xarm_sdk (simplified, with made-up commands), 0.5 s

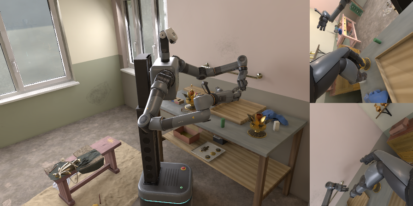R 440 -344 456, 20 98 -6, 98 -20 -2, 96, tips 17 -10 123, 28 100 125, 6 105 125, -18 104 121. L 626 206 253, 37 -13 -92, 44 90 5, 21, tips 17 -29 123, 25 -66 124, 6 -67 124, -13 -40 66. Base. Camera 294 -1582 933, -19 89 -41, 98 18 -7
right.set_servo_cartesian([440.5, -343.6, 455.8, -165.6, -86.4, 64.1])
right.set_gripper_position(850)
right.move_thumb(16.7, -10.4, 122.6)
right.move_index(28.4, 99.7, 125.5)
right.move_middle(5.6, 104.7, 124.9)
right.move_ring(-17.7, 104.3, 121.1)
left.set_servo_cartesian([625.6, 206.2, 252.8, 176.8, 22.7, 152.7])
left.set_gripper_position(182)
left.move_thumb(17.2, -29.3, 122.7)
left.move_index(25.2, -65.8, 124.3)
left.move_middle(5.6, -66.8, 123.9)
left.move_ring(-13.1, -40.3, 65.5)
base.move(0.0, 0.0, 0.0)

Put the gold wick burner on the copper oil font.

right.set_servo_cartesian([440.1, -343.5, 456.0, -166.1, -86.4, 64.6])
right.move_thumb(16.9, -11.1, 122.1)
right.move_index(28.7, 104.1, 123.8)
right.move_ring(-18.0, 104.8, 121.1)
left.set_servo_cartesian([562.2, 341.2, 248.4, 151.6, 25.5, 119.1])
left.set_gripper_position(239)
left.move_thumb(16.9, -24.8, 123.5)
left.move_index(25.4, -68.6, 124.6)
left.move_middle(5.6, -68.3, 124.3)
left.move_ring(-13.1, -40.5, 67.2)
